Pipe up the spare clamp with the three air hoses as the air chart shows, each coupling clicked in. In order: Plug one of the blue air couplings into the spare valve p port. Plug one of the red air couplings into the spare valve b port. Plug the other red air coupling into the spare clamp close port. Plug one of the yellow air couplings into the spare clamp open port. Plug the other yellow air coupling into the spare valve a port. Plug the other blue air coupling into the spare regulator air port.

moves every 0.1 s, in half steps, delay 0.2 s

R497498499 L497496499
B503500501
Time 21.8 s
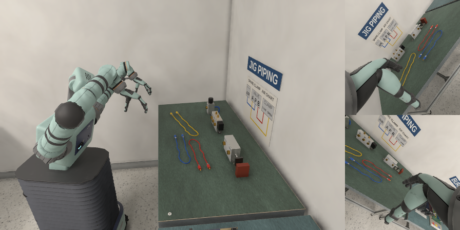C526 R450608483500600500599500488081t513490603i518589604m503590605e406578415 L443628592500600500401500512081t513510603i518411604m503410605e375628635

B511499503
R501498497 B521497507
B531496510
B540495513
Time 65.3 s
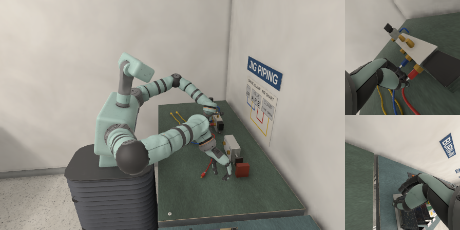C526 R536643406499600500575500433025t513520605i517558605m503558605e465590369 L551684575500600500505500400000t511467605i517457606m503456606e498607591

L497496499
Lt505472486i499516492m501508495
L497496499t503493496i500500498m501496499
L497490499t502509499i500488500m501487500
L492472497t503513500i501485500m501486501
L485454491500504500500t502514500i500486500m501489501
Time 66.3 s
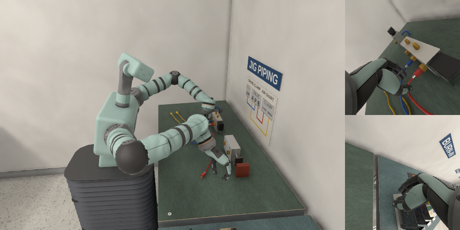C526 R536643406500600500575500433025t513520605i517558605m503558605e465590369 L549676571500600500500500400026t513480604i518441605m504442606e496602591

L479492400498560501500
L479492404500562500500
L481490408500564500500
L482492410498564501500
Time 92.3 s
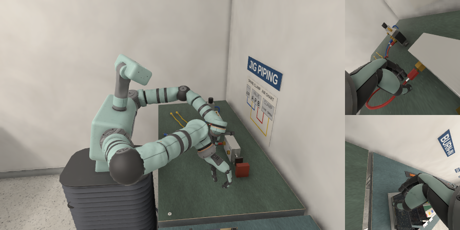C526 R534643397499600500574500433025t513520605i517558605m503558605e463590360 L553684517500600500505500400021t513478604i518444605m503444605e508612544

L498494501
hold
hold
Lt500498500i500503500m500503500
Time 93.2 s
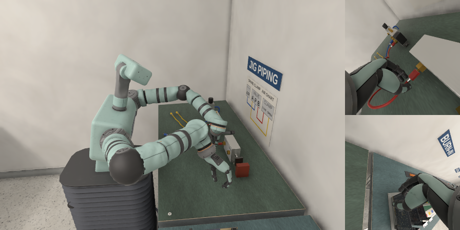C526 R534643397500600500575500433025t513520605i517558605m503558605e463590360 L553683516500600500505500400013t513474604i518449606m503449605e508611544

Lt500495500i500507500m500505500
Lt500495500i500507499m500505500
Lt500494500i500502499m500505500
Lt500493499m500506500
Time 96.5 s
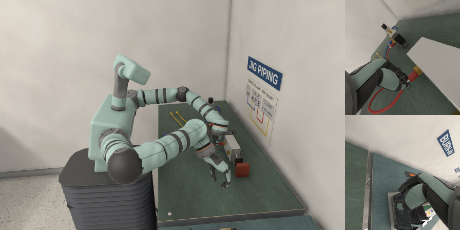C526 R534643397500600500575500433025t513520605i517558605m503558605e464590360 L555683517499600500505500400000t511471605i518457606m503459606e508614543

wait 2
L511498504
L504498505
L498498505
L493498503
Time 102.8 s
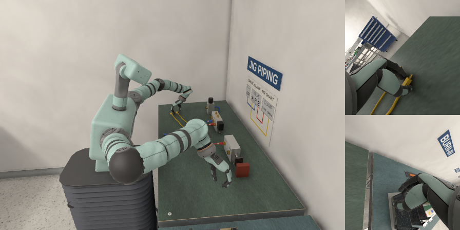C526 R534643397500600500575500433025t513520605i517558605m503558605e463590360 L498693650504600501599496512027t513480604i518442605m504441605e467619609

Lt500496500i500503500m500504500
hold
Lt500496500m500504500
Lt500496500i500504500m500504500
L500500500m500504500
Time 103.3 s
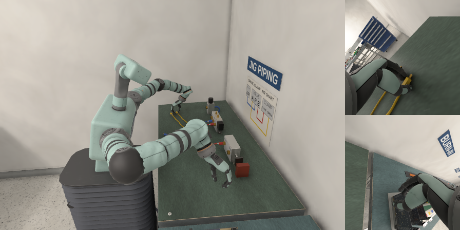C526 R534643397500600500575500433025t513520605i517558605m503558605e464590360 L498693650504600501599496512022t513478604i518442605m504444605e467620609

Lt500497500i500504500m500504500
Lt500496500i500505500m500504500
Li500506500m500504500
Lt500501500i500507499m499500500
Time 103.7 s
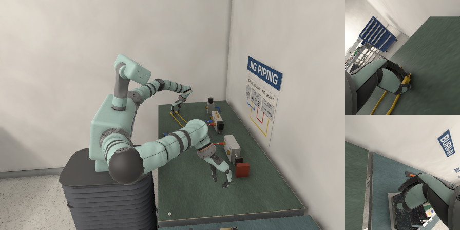C526 R534643397500600500575500433025t513520605i517558605m503558605e464590360 L498693650504600501599496512016t513474604i518443606m504449605e468620609

Li500508499m500499500
Li500508499
hold
Li500509499
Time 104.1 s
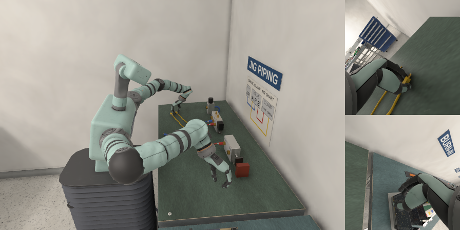C526 R534643397500600500575500433025t513520605i517558605m503558605e464590360 L498693650504600501599496512016t513475605i518445606m503449605e468620609

Lt500496499i500505498m500501499
Lt501489497i499510497m500504499
Lt502482494i499513495m500506498
L500494500t502481494i499515495
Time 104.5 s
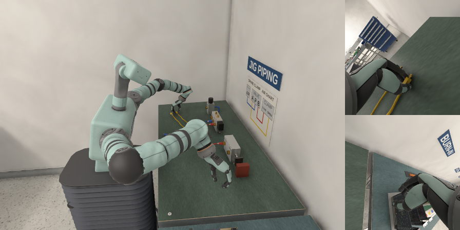C526 R534643397500600500575500433025t513520605i517558605m503558605e464590360 L498693650504600501599496512014t513475604i518448606m504449605e468620609

L500484500i499515494m500505497
L499468498499500503500m500505498
L498456496499500507500
L498450496499500507500t503481493i499511496
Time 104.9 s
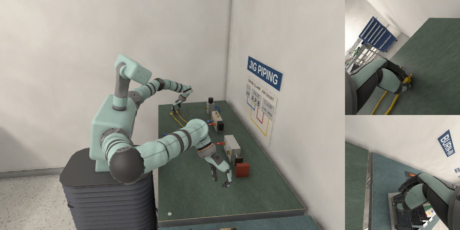C526 R535643397499600500574500433025t513520605i517558605m503558605e464590360 L498692651504600501599496512010t512473604i518450605m504451604e467619610

L498450496
L497462499
hold
hold
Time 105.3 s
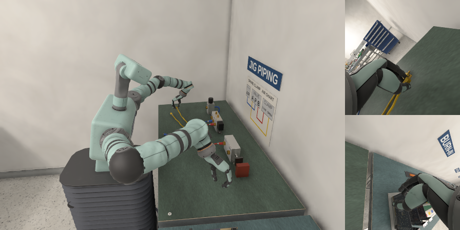C526 R534643397500600500574500433025t513520605i517558605m503558605e463590360 L499683650500600500599500512010t512473604i517450605m503451605e468614609

hold
hold
B500499500
B500491500
B501479500
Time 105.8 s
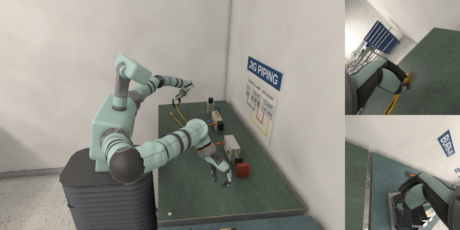C526 R534643397499600500575500433025t513520605i517558605m503558605e463590360 L498681650500600500599500512010t512473604i517450605m503451605e467613609

B502472499
B502476499
B501488500
hold
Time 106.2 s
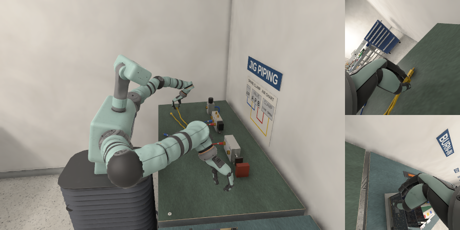C526 R535643390500600500574500433025t513520605i517558605m503558605e464590352 L499681643500600500599500512010t512473604i517450605m503451605e468613601

hold
hold
hold
hold
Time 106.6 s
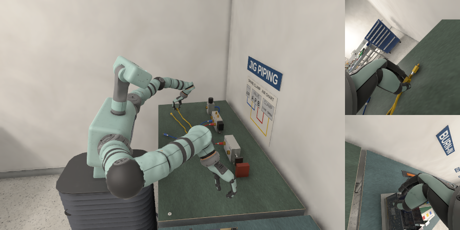C526 R535643387500600500574500433025t513520605i517558605m503558605e465590349 L500681640500600500599500512010t512473604i517450605m503451605e469614598

hold
hold
hold
hold
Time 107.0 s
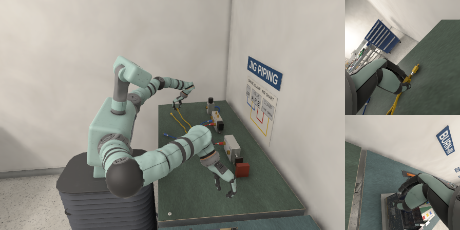C526 R535643386499600500574500433025t513520605i517558605m503558605e464590349 L500681639500600500599500512010t512473604i517450605m503451605e469613598

hold
L514474478t502482493i500511496m500505497
L533452461
L544440447
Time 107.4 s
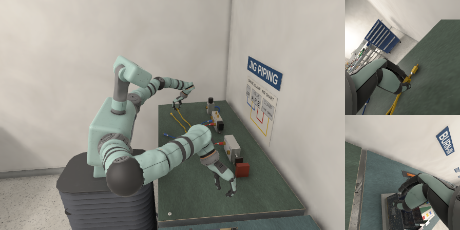C526 R535643387500600500574500433025t513520605i517558605m503558605e464590349 L500681640500600500599500512010t512473604i517450605m503451605e469613598

L550438436
L552448424
L549462414
L546474407498504501500
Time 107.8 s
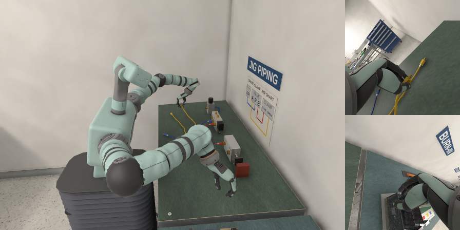C526 R535643387500600500574500433025t513520605i517558605m503558605e465590349 L509670629500600501599500512009t512473604i517450605m503451604e471606596

L545482403498508501500
L543484404498516501500
L543484404497526499500
L541486405499532498500
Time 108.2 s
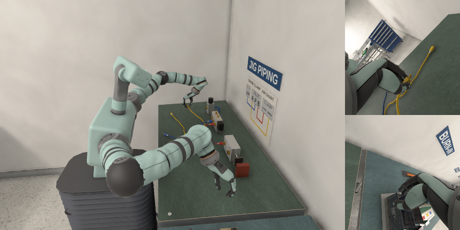C526 R535643387499600500574500433025t513520605i517558605m503558605e465590349 L521664609500600501600500509009t512473604i517450605m503451604e476602592

L540486408500534500500
L541486410498538501500
L541486410498540501500
L536488409499542498500
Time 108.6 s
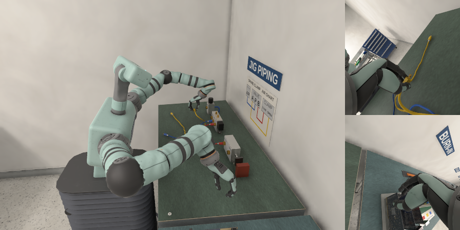C526 R535643387500600500574500433025t513520605i517558605m503558605e464590349 L530661588500600501599500486009t512473604i517450605m503451604e483599585

L532490409499544498500
L525494410498544501500
L522498411498544501500
L519500410499546498500
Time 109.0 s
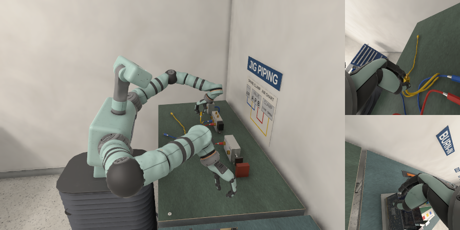C526 R535643386499600500574500433025t513520605i517558605m503558605e464590349 L539659568500600500589500454008t513471604i517450605m503452604e492596575

L516502409499546498500i500513495m500501500
L516502409497546499500e527506448
L516500409498546501500e528508444
L516500408500544500500
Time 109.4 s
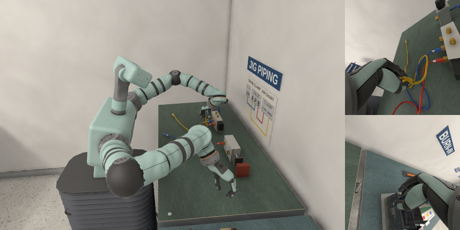C526 R535643386499600500574500433025t513520605i517558605m503558605e464590349 L544660548500600501568500426005t512469603i518449605m503455602e498595563

L516502408499544498500
L516506408497542499500
L512516409497542499500t504486495m501502500
L506534416499540498500
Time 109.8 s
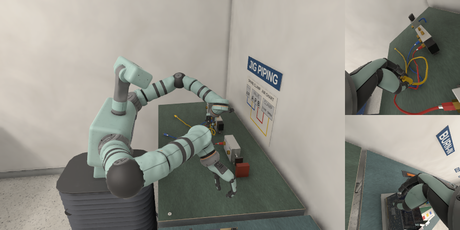C526 R536643386499600500574500433025t513520605i517558605m503558605e464591349 L548660526500600501538501407004t511469603i519450605m503455603e504595550

L501552423499538498500
L497564429497534499500
L495566434498530501500t504484494
L506558445500524500500
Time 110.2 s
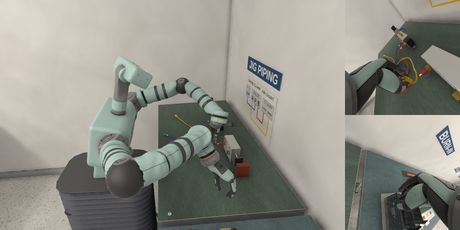C526 R535643386500600500574500433025t513520605i517558605m503558605e464591349 L550668507500600501507501400004t512470603i519450605m504456603e507600537

L519546459499516498500
L529528481497508499500
L532512499
L520502504
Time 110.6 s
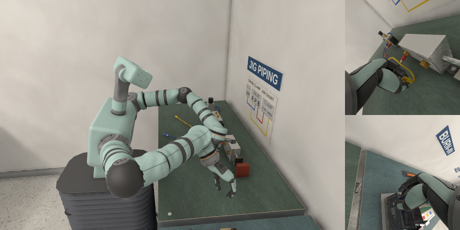C526 R535643386500600500574500433025t513520605i517558605m503558605e464591349 L552682494500600501489501401004t512470604i519450605m504457603e509610525

Lt505483494i498512496m500501499
hold
hold
Lt504485494i499515495
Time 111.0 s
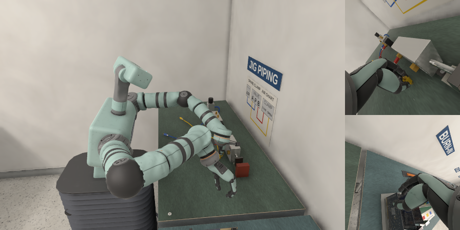C526 R535643386500600500574500433025t513520605i517558605m503558605e464591349 L557683493500600500488500401004t512470603i519450605m504457602e509612522

hold
hold
Lm500499501
hold
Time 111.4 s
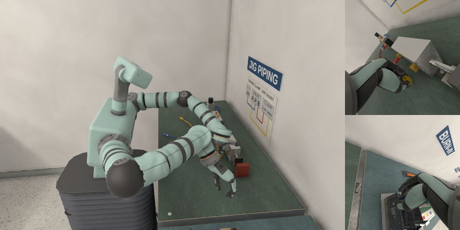C526 R535643386500600500574500433025t513520605i517558605m503558605e465591349 L557683493500600500488500401003t513469604i519449606m504458602e509612523

hold
hold
hold
L480500489499518498500e501504513
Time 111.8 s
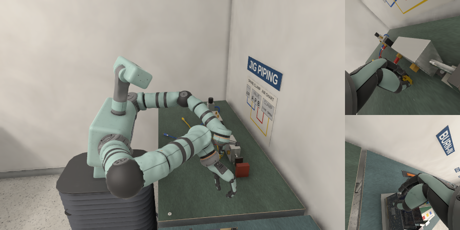C526 R535643386500600500574500433025t513520605i517558605m503558605e465591349 L557683493500600500488500401003t513469603i520449606m504457603e509612523

L463502477499538498500
L459504472497548499500
L463504471498554501500
L467504471500556500500
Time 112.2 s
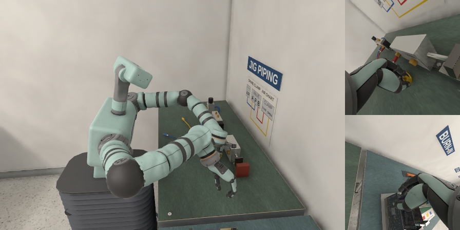C526 R536643386499600500574500433025t513520605i517558605m503558605e464590349 L554684491501600500474500403004t513469604i520449606m504457603e509612525

L469506470500556500500
L472506471498556501500t506485494
L474506470498556501500
L475508469498556501500e500508515
